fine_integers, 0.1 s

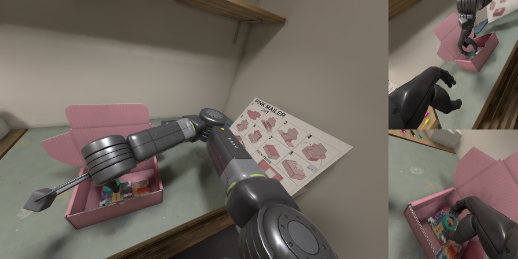R 459 -127 67, 0 -11 -99, 100 -2 0, 37, tips 15 19 124, 24 70 125, 6 71 125, -10 43 56, -22 42 51. L 433 143 117, 18 -27 -95, -51 80 -32, 40, tips 15 -20 125, 21 -75 125, 5 -75 125, -9 -38 58, -21 -38 54. Base. Head -50 26. Camera 154 -69 458, 47 -69 -55, -76 -64 15
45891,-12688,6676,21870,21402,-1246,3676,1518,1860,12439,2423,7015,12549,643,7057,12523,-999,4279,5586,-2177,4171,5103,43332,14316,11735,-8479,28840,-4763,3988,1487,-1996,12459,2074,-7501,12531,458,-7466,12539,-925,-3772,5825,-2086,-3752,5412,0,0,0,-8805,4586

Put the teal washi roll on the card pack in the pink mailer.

45762,-12854,4165,21897,21424,-1136,2230,1655,3410,12138,2321,6311,12434,623,6349,12316,-1012,4306,5570,-2127,4131,5163,43325,14267,11752,-8477,28843,-4748,3990,1509,-1928,12480,2071,-7507,12529,461,-7465,12535,-950,-3801,5815,-2045,-3750,5412,4,-1,2,-8801,4587
